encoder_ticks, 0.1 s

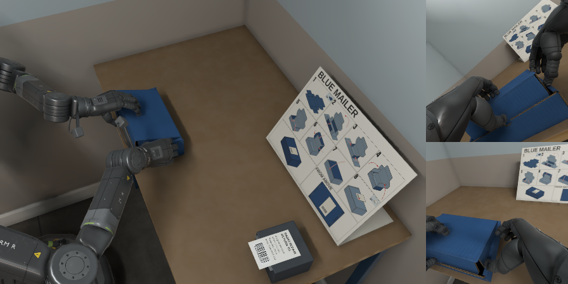R joints 59 35 -77 95 42 -41 86, 532 -25 949, 0 63 -78, 100 -6 -5, 60, tips 18 9 125, 21 85 125, 4 84 125, -13 85 122, -28 87 109. L joints 35 32 -60 117 -15 -78 67, 493 103 971, 48 4 -87, -88 -1 -48, 48, tips 15 -16 125, 21 -79 125, 4 -80 125, -13 -79 122, -28 -78 109. Torso joints 384. Base. Camera 385 -799 1941, 25 57 -78, 92 -40 0
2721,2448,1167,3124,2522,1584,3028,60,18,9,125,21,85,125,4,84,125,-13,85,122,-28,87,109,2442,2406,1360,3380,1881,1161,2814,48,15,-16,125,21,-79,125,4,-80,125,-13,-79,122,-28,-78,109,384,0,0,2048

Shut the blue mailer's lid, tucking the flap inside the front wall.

2706,2441,1166,3119,2492,1586,3040,45,15,16,124,21,82,125,4,83,125,-13,85,122,-28,87,109,2481,2401,1392,3364,2047,1120,2760,49,16,-16,125,21,-80,125,4,-81,125,-13,-80,122,-27,-78,109,385,0,0,2048
